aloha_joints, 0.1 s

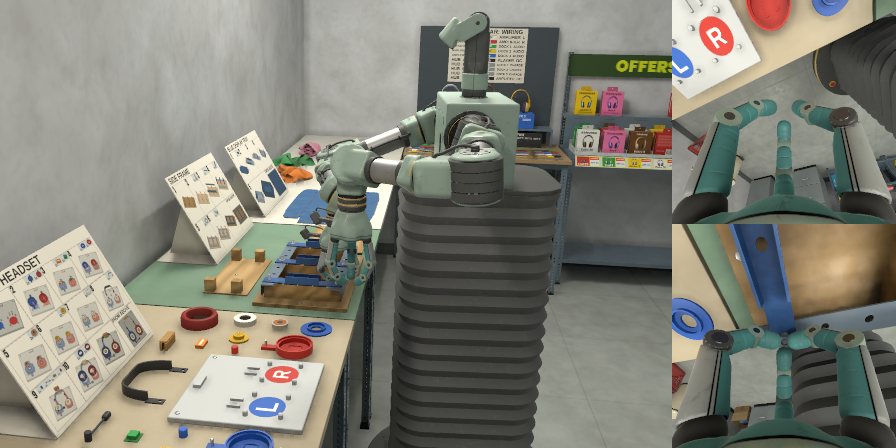R joints 69 -2 -95 98 -146 108 23, 360 104 59, 0 0 -100, -73 -68 0, 10, tips 0 -13 133, 12 7 132, -11 6 133. L joints 106 87 -111 131 -125 103 -78, 315 411 187, 0 0 -100, 0 -100 0, 21, tips 0 19 146, 16 -9 147, -16 -9 147. Torso joints 432. Base. Camera 276 1729 702, 5 -96 -29, -100 -6 1
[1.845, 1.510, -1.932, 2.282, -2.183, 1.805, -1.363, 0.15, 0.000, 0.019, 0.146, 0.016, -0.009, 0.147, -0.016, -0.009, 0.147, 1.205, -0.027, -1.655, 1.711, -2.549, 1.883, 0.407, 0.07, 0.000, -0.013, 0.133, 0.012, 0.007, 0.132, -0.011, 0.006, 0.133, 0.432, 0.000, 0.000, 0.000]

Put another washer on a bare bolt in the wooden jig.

[1.845, 1.510, -1.932, 2.282, -2.183, 1.805, -1.364, 0.15, 0.000, 0.019, 0.147, 0.016, -0.009, 0.147, -0.016, -0.009, 0.147, 1.199, -0.027, -1.659, 1.705, -2.553, 1.876, 0.408, 0.00, 0.000, -0.007, 0.129, 0.004, 0.003, 0.127, -0.002, 0.001, 0.126, 0.432, 0.000, 0.000, 0.000]
